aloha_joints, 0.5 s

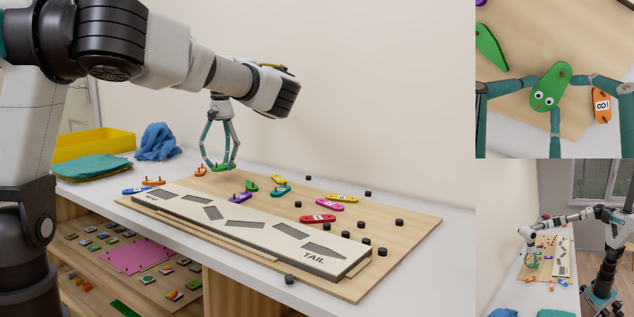R joints 69 37 -59 69 -113 98 152, 645 -228 57, 0 1 -100, 59 81 1, 51, tips 0 -32 200, 27 15 199, -28 17 199. Torso joints 340. Base. Camera -555 -499 409, 95 18 -26, 17 -98 -2
[1.210, 0.648, -1.034, 1.208, -1.972, 1.702, 2.647, 0.29, 0.000, -0.032, 0.200, 0.027, 0.015, 0.199, -0.028, 0.017, 0.199, 0.340, 0.000, 0.000, 0.000]

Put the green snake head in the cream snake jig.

[1.181, 0.715, -1.098, 1.545, -1.900, 1.733, 2.206, 0.21, 0.000, -0.027, 0.198, 0.023, 0.013, 0.198, -0.024, 0.012, 0.198, 0.340, 0.000, 0.000, 0.000]
